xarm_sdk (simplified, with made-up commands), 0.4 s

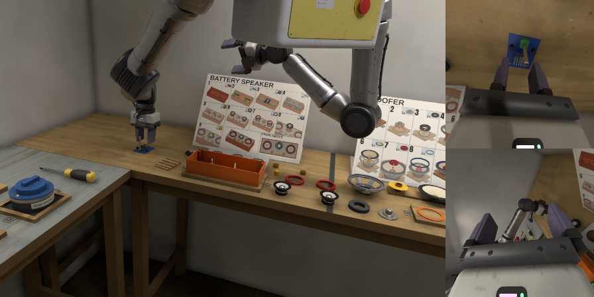R 410 -71 362, 83 52 -21, 12 -54 -83, 94. L 565 180 43, 0 0 -100, 80 60 0, 37. Base. Camera -627 608 519, 78 -51 -37, -52 -85 7
right.set_servo_cartesian([409.9, -71.0, 362.0, -104.2, -30.7, -50.8])
right.set_gripper_position(850)
left.set_servo_cartesian([564.6, 180.5, 43.4, -179.9, -0.1, 126.9])
left.set_gripper_position(339)
base.move(0.0, 0.0, 0.0)

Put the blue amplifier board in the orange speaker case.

left.set_servo_cartesian([565.0, 180.6, 22.5, -179.9, -0.1, 126.4])
base.move(0.1, 0.0, 0.0)
